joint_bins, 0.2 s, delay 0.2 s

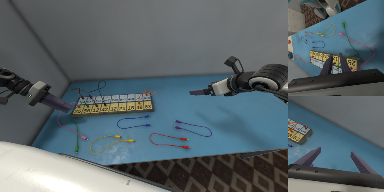R joints 80 56 -81 109 -119 58 -158, 594 -201 227, 61 24 -76, 54 -82 18, 128. L joints 74 94 -93 77 -46 80 -3, 338 501 145, 10 -61 -79, -38 71 -59, 27. Torso joints 371. Base. Head 14 48. Camera 147 19 588, 65 16 -74, 24 -97 0

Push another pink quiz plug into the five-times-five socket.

128 128 128 128 128 128 128 255 124 133 123 140 130 124 56 53 128 128 128 128 128 128
